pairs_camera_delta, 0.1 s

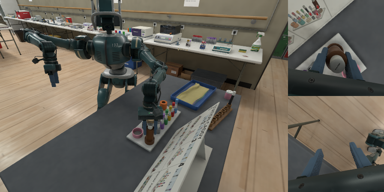R -541 -79 878, -3 92 39, -26 -38 89, 60. L 29 169 682, 0 96 28, -100 2 -4, 37. Base. Camera 1333, 1 -84 -55

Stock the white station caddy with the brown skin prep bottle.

R: position x=+0 y=+0 z=+0 | L: position x=+0 y=+4 z=+4 grip=-2 | base forward=+0 left=+0 turn_left=+0.0
